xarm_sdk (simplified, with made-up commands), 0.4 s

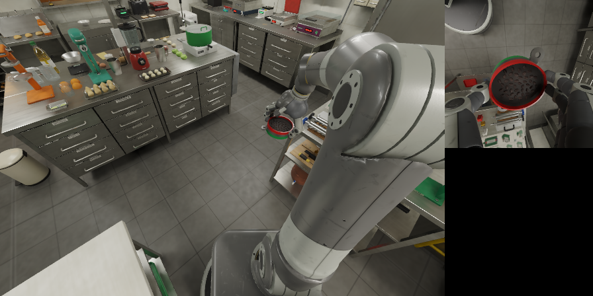R 568 -109 1187, 22 4 -97, 82 54 21, 104, tips 0 -65 176, 30 56 178, 0 62 178, -30 98 175. Base. Camera 17 155 1689, 64 -1 -77, -1 -100 0
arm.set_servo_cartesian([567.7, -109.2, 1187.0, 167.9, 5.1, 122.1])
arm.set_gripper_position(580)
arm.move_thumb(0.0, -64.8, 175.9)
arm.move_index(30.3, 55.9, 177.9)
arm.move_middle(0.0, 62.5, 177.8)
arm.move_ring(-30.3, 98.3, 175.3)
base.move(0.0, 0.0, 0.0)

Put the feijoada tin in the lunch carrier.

arm.set_servo_cartesian([568.0, -108.0, 1187.8, 168.0, 5.1, 122.1])
arm.set_gripper_position(497)
arm.move_thumb(0.0, -29.4, 172.0)
arm.move_index(30.3, 28.1, 174.9)
arm.move_middle(0.0, 33.6, 175.9)
arm.move_ring(-30.3, 98.2, 175.3)
base.move(7.3, 0.3, 4.6)
